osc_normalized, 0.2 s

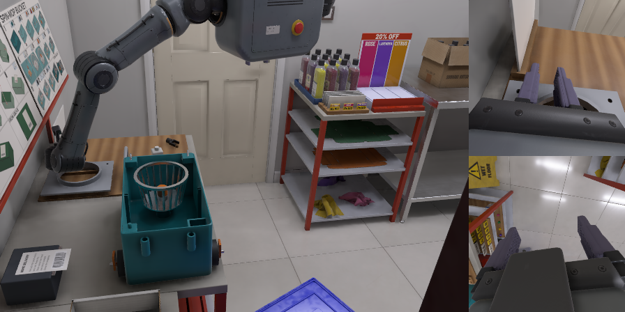R 502 -329 260, 0 0 -100, 0 -100 0, 94. L 306 612 79, 87 -29 -40, -35 -93 -8, 26. Base. Camera -1096 803 795, 74 -47 -48, -52 -85 4

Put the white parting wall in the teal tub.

[0.000, 0.000, 0.000, 0.000, 0.000, 0.000, -1.00, 0.069, 0.172, -0.037, 0.000, 0.000, 0.000, 0.45, 0.000, 0.000, 0.000]
